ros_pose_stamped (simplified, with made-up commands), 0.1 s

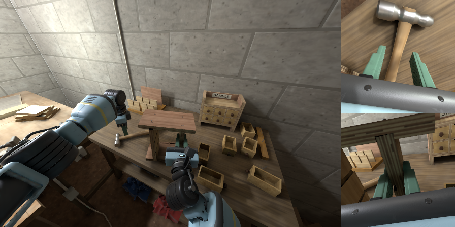R 538 -78 974, 99 -15 1, -15 -99 -1, 18. L 695 211 889, 1 -1 -100, 96 28 1, 44. Base. Head -4 35. Camera 201 -7 1331, 82 -6 -57, -7 -100 0
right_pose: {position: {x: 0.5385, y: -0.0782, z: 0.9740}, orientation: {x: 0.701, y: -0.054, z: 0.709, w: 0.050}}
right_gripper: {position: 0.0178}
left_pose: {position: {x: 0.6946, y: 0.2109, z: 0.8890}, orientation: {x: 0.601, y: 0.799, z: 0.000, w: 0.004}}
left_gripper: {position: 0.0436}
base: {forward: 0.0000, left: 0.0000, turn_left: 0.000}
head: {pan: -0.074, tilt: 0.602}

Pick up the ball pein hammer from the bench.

right_pose: {position: {x: 0.5386, y: -0.0778, z: 0.9740}, orientation: {x: 0.701, y: -0.053, z: 0.709, w: 0.049}}
right_gripper: {position: 0.0000}
left_pose: {position: {x: 0.6946, y: 0.2109, z: 0.8820}, orientation: {x: 0.604, y: 0.797, z: 0.000, w: 0.004}}
left_gripper: {position: 0.0396}
base: {forward: -0.0001, left: 0.0000, turn_left: 0.000}
head: {pan: -0.071, tilt: 0.602}
